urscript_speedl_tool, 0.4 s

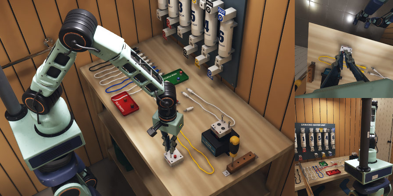R -9 1074 810, 0 100 0, -87 0 49, 7. Base. Camera 2037, -6 70 71, 100 9 0

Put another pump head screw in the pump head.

speedl(in_tool([0.009, -0.016, 0.018, 0.00, 0.00, 0.00]), a=5)
rq_move(255)
set_base([0.000, 0.000, 0.000])
